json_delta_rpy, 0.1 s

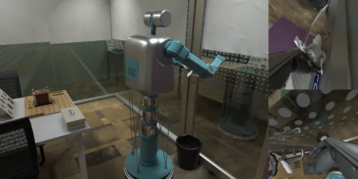R 580 -68 1056, -17 91 -38, 60 -21 -77, 30, tips 15 24 124, 24 69 126, 7 70 125. L 641 135 1069, 92 -37 11, 22 74 64, 0, tips 12 -43 125, 22 -48 125, 3 -50 127. Base. Camera -865 -1213 1517, 48 81 -34, 86 -52 -2

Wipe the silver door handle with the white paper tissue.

{"right": {"grip": 0.32}, "left": {"position": {"x": 0.0, "y": 0.3, "z": -1.7}}}
